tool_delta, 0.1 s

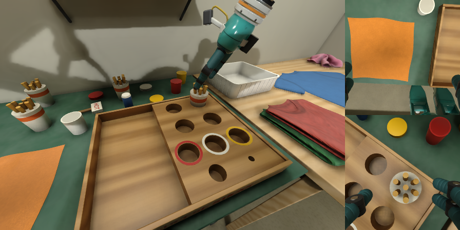R 92 142 335, -35 91 21, 50 0 86, 79, tips 0 -49 145, 12 47 147, -12 47 147. L -297 0 99, 0 100 0, 94 0 34, 126, tips 0 75 145, 12 -74 147, -12 -74 147. Base. Head -20 40. Camera 272, 0 64 76, 100 0 0

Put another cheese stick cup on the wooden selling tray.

R525483500498503507504t500498500i500503500m500503500 L500500500 B500500500
